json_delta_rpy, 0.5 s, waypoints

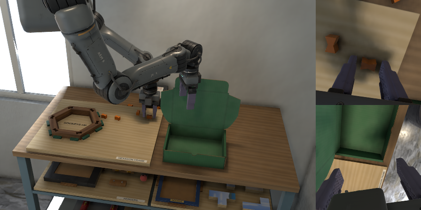R 463 13 271, 0 0 -100, 0 -100 0, 94. L 368 273 42, 0 0 -100, 94 -35 0, 40. Base. Camera 64 -1164 1007, 20 83 -53, 98 -21 3

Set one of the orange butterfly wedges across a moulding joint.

{"left": {"position": {"x": 0.0, "y": 0.0, "z": -1.0}, "rotation": {"roll": 0.1, "pitch": -0.1, "yaw": 0.0}, "grip": 0.00}}
